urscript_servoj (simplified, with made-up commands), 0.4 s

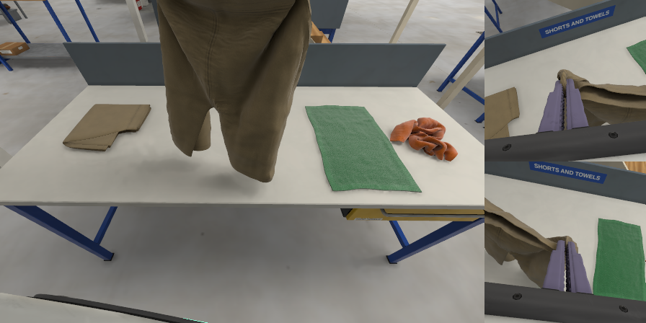R joints 113 14 -64 82 -109 101 54, 560 -23 1327, 66 12 -74, 18 -98 0, 4. L joints 130 45 -97 82 -89 78 34, 626 270 1326, 71 -5 -71, -7 -100 0, 5. Torso joints 400. Base. Head 9 49. Camera 148 13 1367, 65 10 -75, 15 -99 0
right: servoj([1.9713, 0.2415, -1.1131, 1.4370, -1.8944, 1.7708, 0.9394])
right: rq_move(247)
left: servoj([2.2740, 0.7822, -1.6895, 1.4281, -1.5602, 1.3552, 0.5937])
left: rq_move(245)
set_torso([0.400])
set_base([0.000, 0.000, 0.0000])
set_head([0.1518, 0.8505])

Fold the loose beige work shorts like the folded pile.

right: servoj([1.9741, 0.2452, -1.1100, 1.4422, -1.8913, 1.7757, 0.9405])
right: rq_move(250)
left: servoj([2.2781, 0.7821, -1.6893, 1.4379, -1.5647, 1.3566, 0.6040])
left: rq_move(255)
set_base([0.066, -0.007, -0.2131])
